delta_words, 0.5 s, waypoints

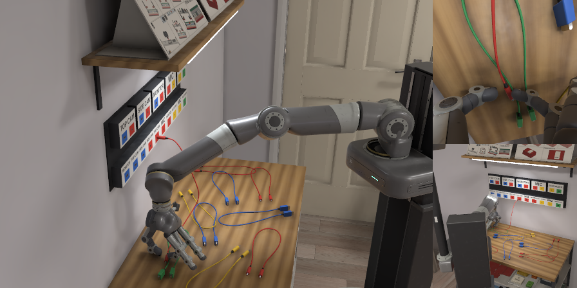R -161 1061 1390, 3 99 -10, 88 -7 -46, 24, tips 0 -25 158, 30 125 157, 0 22 160, -30 125 157. Base. Camera 1852, 0 42 91, 100 -1 0

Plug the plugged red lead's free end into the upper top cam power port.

R left 4 up 16 away 6 tipaway 0 close 1t500500500i500500500m500500500
